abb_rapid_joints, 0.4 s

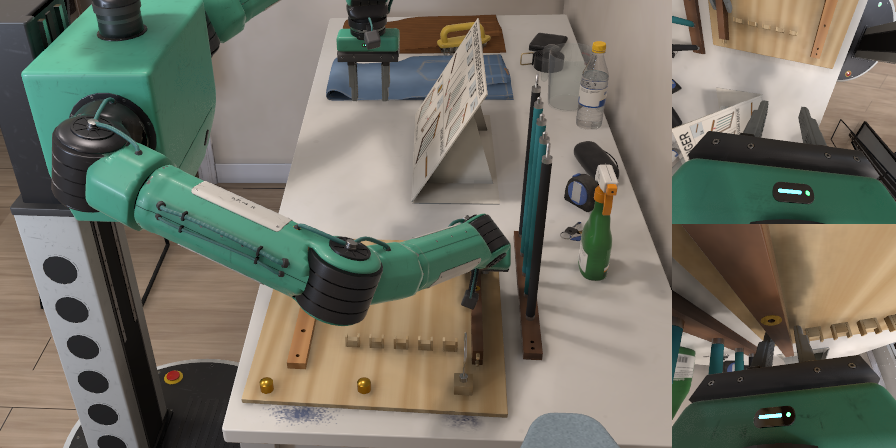R joints 75 20 -102 75 -66 39 -54, 643 48 778, -1 65 -76, -100 -1 0, 29. L joints 109 51 -92 127 106 -92 -14, 436 196 1070, 0 -1 -100, -100 0 0, 46. Torso joints 611. Base. Camera 580 -1228 1757, -13 81 -57, 99 12 -5
T_ROB_R: MoveAbsJ [75.3,20.1,-102.2,74.5,-65.7,39.4,-53.7], vmax, fine, tool0;
T_ROB_R: g_MoveTo 29.2;
T_ROB_L: MoveAbsJ [108.9,51.3,-92.3,127.1,106.5,-92.4,-13.9], vmax, fine, tool0;
T_ROB_L: g_MoveTo 46.0;
Set_torso [611.0];
Set_base [0.0,0.0,0.0];

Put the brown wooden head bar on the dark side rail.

T_ROB_R: MoveAbsJ [75.3,20.1,-102.2,74.5,-65.7,39.6,-53.6], vmax, fine, tool0;
T_ROB_R: g_MoveTo 0.2;
Set_base [0.1,0.0,0.0];
